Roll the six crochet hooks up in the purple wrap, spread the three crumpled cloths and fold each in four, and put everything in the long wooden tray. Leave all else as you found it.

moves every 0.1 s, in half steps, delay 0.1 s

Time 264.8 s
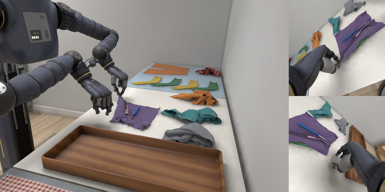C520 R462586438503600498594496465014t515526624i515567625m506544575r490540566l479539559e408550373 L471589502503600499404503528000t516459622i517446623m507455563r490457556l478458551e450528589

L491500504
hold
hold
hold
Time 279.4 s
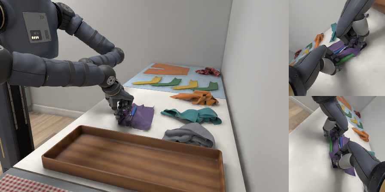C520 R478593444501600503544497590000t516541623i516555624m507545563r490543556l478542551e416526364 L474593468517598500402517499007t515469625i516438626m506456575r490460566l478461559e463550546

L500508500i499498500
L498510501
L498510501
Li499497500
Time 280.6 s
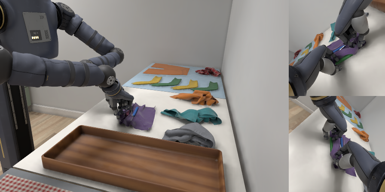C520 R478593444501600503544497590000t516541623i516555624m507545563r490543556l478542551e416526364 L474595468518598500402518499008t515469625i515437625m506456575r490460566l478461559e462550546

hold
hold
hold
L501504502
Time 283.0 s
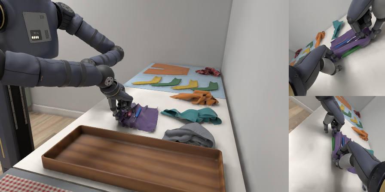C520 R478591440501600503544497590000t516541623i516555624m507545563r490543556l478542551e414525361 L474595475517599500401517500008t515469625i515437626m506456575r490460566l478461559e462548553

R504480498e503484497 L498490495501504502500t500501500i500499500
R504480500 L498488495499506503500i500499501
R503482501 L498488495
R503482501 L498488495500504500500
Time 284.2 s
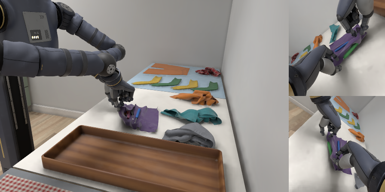C520 R479582440501600503544497590000t516541623i516555624m507545563r490543556l478542551e415521360 L472589472514599499401514508009t515470625i515436626m506456575r490460566l478461559e464546552

R499498498509492496500 L496498486500498500500
R500498496516486493500 L493498470501496502500
R499498494521484493500 L495498463
R498498495521482493500 L497498464501498502500
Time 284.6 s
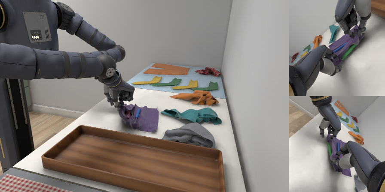C520 R479582439504599512538488592000t516541623i516555624m507545563r490543556l478542551e411524359 L471589467513599499401513506010t515471625i515436626m506456575r490460566l478461559e464548546

R498500496518482492500 L500498470499496503500
R499498498518482492500 L502498475499496503500e506500469
R499498498 L504500479499496503500
R501500497504496498500 L506500480501496502500
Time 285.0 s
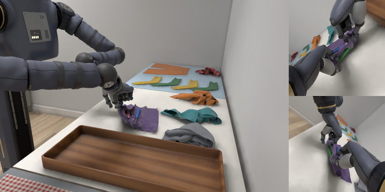C520 R479582439507596526524473593000t516541623i516555624m507545563r490543556l478542551e408530359 L472589460511599500401511503011t515471625i515435626m506456575r490460566l478461559e465549539

L507502482
L511502484
L513504485
L517506488
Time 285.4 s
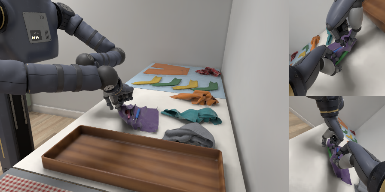C520 R479582439507596527524473593000t516541623i516555624m507545563r490543556l478542551e408530359 L474589457511599500401511502011t515471625i515435626m506456575r490460566l478461559e465549535

L517506495
L519506498
L515504500
L513504501
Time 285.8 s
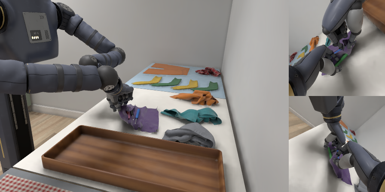C520 R479582439507596526524473593000t516541623i516556624m507545563r490543556l478542551e408530360 L478591456511599500401510502010t515471625i516436626m506456575r490460566l478461559e465548536

L509506500
L504508500i499499500
L500510500
L500510500i499498500
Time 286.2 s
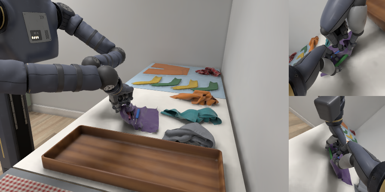C520 R479582439507596526524473593000t516541623i516556624m507545563r490543556l478542551e408530360 L479592456511599500401511502010t515471625i515436625m506456575r490460566l478461559e465549536

L500508500
Li499497500
hold
Li499497500
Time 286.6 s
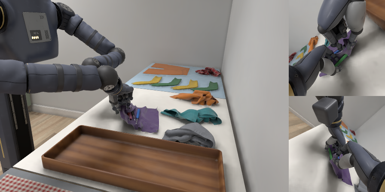C520 R479582439507596526524473593000t516541623i516556624m507545563r490543556l478542551e408530360 L479593456511599500401511502010t515471625i515436625m506456575r490460566l478461559e465549536

hold
hold
Li499497500
hold
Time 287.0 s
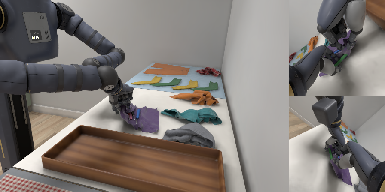C520 R479582439507596526524473593000t516541623i516556624m507545563r490543556l478542551e408530360 L479593456511599500401511502011t515471625i515435625m506456575r490460566l478461559e465549536

hold
hold
hold
hold
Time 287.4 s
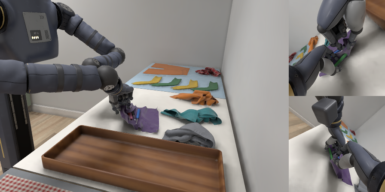C520 R479582439507596526524473593000t516541623i516556624m507545563r490543556l478542551e408530360 L479593456511599500401511502011t515471625i515434625m506456575r490460566l478461559e465549536

Li499499501
hold
Li500499501
hold
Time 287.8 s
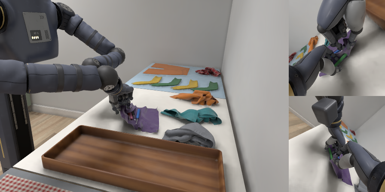C520 R479582439507596526524473593000t516541623i516556624m507545563r490543556l478542551e408530360 L479593456511599500401511502011t515471625i515434626m506456575r490460566l478461559e465549536

hold
Lt500498500i500501500
L503502501t500496499i500504499m500500499
L505500502t501491498i501509498m500500497r500499498l501499498
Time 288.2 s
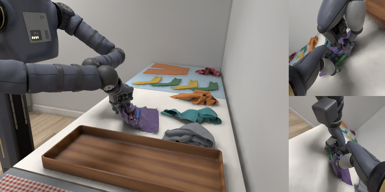C520 R479582439507596526524473593000t516541623i516556624m507545563r490543556l478542551e408530360 L479593456511599500401511502010t515470625i515435626m506456575r490460566l478461559e465549536

L504500500t501485496i502514496r500500497l501500497
L504500498t501485495i502514495m500500497l501500497
Lt501486495i502513495m500500497r500500497l501500497
Lt501491497i501508497m500500497r500500497
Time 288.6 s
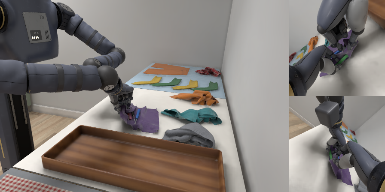C520 R479582439507596526524473593000t516541623i516555624m507545563r490543556l478542551e408530360 L480593456511599500401511502000t515464623i516442624m506456571r490460563l479461556e465549536

Lt500497499i500503499m500500497l500500498
Lm500500497r500499498l500499499
Lm500500499
hold
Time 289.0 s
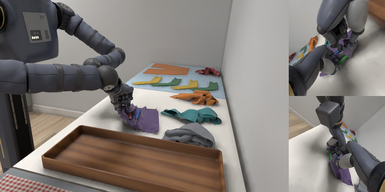C520 R479582439507596526524473593000t516541623i516555624m507545563r490543556l478542551e408530360 L480593456511599500401511502001t515465623i516441624m506456567r490459560l479460554e465549536

hold
hold
Lt501496499m500500501r500500501l500500501
hold
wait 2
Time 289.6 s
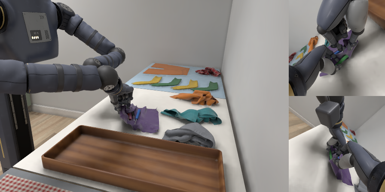C520 R479582439507596526524473593000t516541623i516555624m507545563r490543556l478542551e408530360 L480593456511599500401511502001t515465623i516441624m506456569r490459561l478460555e465549536

hold
R501502497 L498500505
R501506493 L498500510
R500506491 L499500512
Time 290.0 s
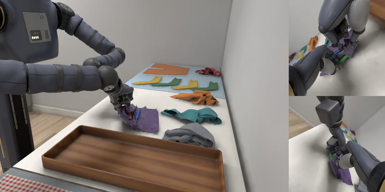C520 R479582438507596526524473593000t516541623i516556624m507545563r490543556l478542551e408531360 L480593457511599500401511502001t515465623i516441624m506456569r490459561l478460555e465549537

R500506491 L499498513e503492512
R503506492 L499498513
R503508492 L500500511
R500508491 L498500510
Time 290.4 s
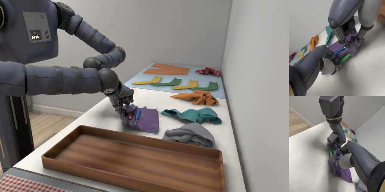C520 R480584437507596527524472593000t516541623i516555624m507545563r490543556l478542551e408531360 L480593459511599500401511502000t516462623i516444623m506456569r490459561l478460555e465548539

R500506491 L499500512i500501500
R502506490 L499500512
R503506492 L499500512
R503506492 L500498511t500499500i500501500
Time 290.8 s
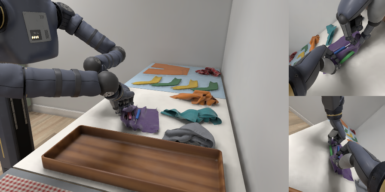C520 R480585435507596527524473593000t516541623i516555624m507545563r490543556l478542551e407532360 L479593462511599500401511502000t516461622i516445623m506456569r490459561l478460555e465548542

R501506493 L500498509t500498500i500502500m500500499
R500504496 Lt499503502i499496502m500500506r500501505l501501505
L499500503t499501502i499498502
Lt499500502i500499502
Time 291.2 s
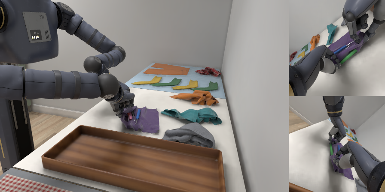C520 R480586434507596527524473593000t516541623i516555624m507545563r490543556l478542551e407533360 L479592463511599500401511502000t515462624i516443625m507456573r490460565l479461559e465548543

Lt499497501i500502501
Lt500495500i501504500
Lt500494500i500505500
Lt500494500i500505500
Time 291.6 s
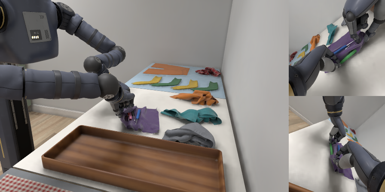C520 R480586434507596526524473593000t516541623i516555624m507545563r490543556l478542551e407533360 L479592463511599500401511502000t515459625i516446626m506456575r490460566l479461560e465548543

Lt500494500i501505499
Li501504499
Lt501488496i502511496m500500498r500499499l500500499
Lt502481493i503517493m500500497r500500497l500500497
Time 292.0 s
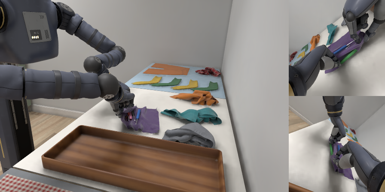C520 R480586434507596526524473593000t516541623i516555624m507545563r490543556l478542551e407533360 L479592463511599500401511502000t514458626i517448626m506456574r490460565l479461559e465548543

Lt502478491i503521491m500500497
Lm500500497r500500497l501500497
Lt503479492i504520491m500500497r500500497l501499497
Li503521491m500500497r500500497
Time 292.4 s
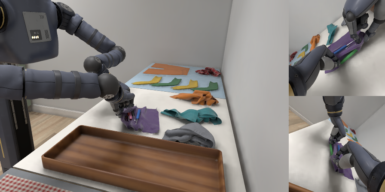C520 R480586434507596526524473593000t516541623i516555624m507545563r490543556l478542551e407533360 L479592463511599500401511502000t513456625i517448626m507456570r490460561l479460556e465548543

Lm500500497r500500497l500500498
Lm500500497r500500497l500500498
Lm500500497l500500498
Lm500500497r500499498l500499498
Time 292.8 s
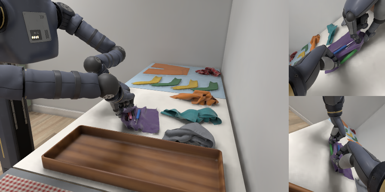C520 R480586434507596526524473593000t516541623i516555624m507545563r490543556l478542551e407533360 L479592463511599500401511502000t513457625i517449626m507456566r491460558l479460553e465548543

Lm500500497l500499498
Lr499499499
Lm500499498r499499499l500499499
Ll500499499
Lr500499499
Lr500498499
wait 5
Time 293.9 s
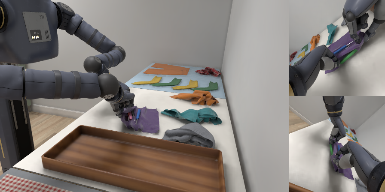C520 R480586434507596526524473593000t516541623i516555624m507545563r490543556l478542551e407533360 L479592463511599500401511502000t513457625i517449626m507455563r490457556l478458551e465548543

hold
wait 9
L496496502
L492492501499500498500t503482493i503517493m500501501r500500501l501501501
R500494504 L489490500498500496500t503493497i501506497m500501505r500503503l501502503
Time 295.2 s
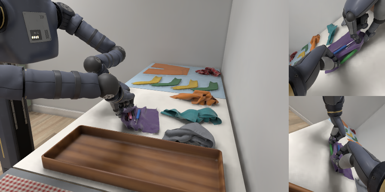C520 R480586434507596526524473593000t516541623i516555624m507545563r490543556l478542551e407533360 L478592463511599500401511502000t513457625i517449626m507455563r490457556l478458551e465548543

R499488507 L489490500500500496500t502500499i500501500m500503508r500503506l501503506
R500484509 L489490500t502507499i499493500m500501508r500501505l500501505
R499486507 L489492500499500498500t501503500i499497500m500500506r500500504l500501503
R500486509 L490492498t501507500i499493500m500499504r500500502l500500502
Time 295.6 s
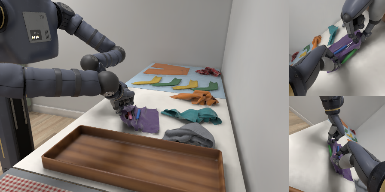C520 R480584435507596526524473593000t516541623i516555624m507545563r490543556l478542551e407531359 L476590463513599500401513502000t514461625i516446626m507457571r490459562l479461556e464548543

R500486509 L488492497t500503500i499497500r500500502l500500502
R500486509 L487492495t500506500i499494500r500500502
R499486507 L486492493t500502500i500498500r500500502l500500502
R500486509 L485492491t500505500i499495500r500500502
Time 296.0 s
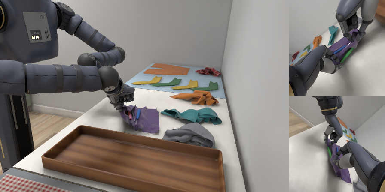C520 R480580437507596526524473593000t516541623i516555624m507545563r490543556l478542551e408530359 L473588462514599499401514502004t515467625i515440626m507456574r490459564l478461559e464549541

R500484509 L485494491t501502500i500498500l501500501
R500484509 L484494489t500505500i499495500
R501486506 L484494489t500503500i500497500
R500492504 L489496494
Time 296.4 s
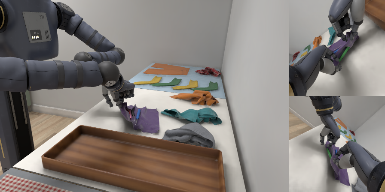C520 R480578439507596526524473593000t516541623i516555624m507545563r490543556l478542551e409529359 L470587460514599499401514502009t515470625i515437626m507456574r490459566l479461560e464550537

hold
L500500500
hold
L501500497
L509500490501498502500
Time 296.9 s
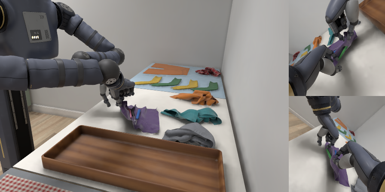C520 R480577439507596526524473593000t516541623i516555624m507545563r490543556l478542551e409529359 L470586460514599499401514502011t515472625i515435626m507456574r490459566l479461560e464550537

L518500481501494502500
L522500480500492504500e506494478
L521502484500492504500
L522500486500492504500
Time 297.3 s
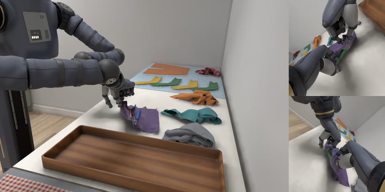C520 R480577439507596526524473593000t516541623i516555624m507545563r490543556l478542551e409529359 L473587456511599500401511498011t515472625i515435626m507456574r490459566l479461560e465549533

L520502491500494504500
L522502495499496503500
R500500500 L521504497
L520506500
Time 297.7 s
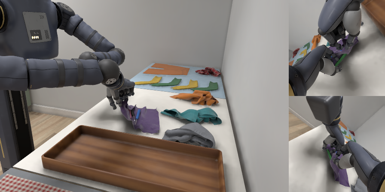C520 R480577439507596526524473593000t516541623i516555624m507545563r490543556l478542551e409529359 L478587454508600500401508494011t515472625i515435626m507456574r490459566l479461560e465549532

L517508504
L510508502
L505508502
L503510501i499499500
